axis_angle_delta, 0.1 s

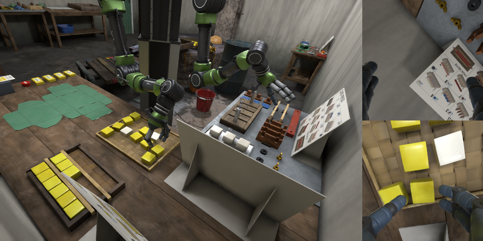R 478 15 82, 0 0 -100, -70 71 0, 47, tips 0 -33 145, 12 32 147, -12 31 147. L 416 549 287, 61 56 -56, -77 25 -59, 126, tips 0 75 145, 12 -74 147, -12 -74 147. Base. Camera 1061 21 622, -80 12 -58, 7 99 11

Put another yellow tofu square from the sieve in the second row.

right position: -0.1 0.3 0.0; rotation: 0.67 0.73 0.10 0.4; gripper: 4.8; thumb: 0.0 0.0 0.0; index: 0.0 0.0 0.0; middle: 0.0 0.0 0.0
left position: 0.0 0.0 0.0; rotation: 0.92 -0.12 -0.36 0.1; index: 0.0 0.0 0.0; middle: 0.0 0.0 0.0
base: 0.0 0.0 0.0
